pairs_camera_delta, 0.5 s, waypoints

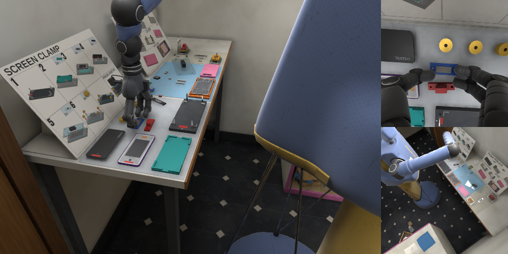R -182 -24 902, 0 83 56, 22 -54 81, 37, tips 0 -31 159, 15 29 160, -15 29 160. Base. Camera 1366, 0 -83 -56

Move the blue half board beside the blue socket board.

position x=+0 y=+9 z=+7 thumb thumb_x=+0 thumb_y=-1 thumb_z=+0 index index_x=+0 index_y=+0 index_z=+1 middle middle_x=+0 middle_y=+0 middle_z=+0
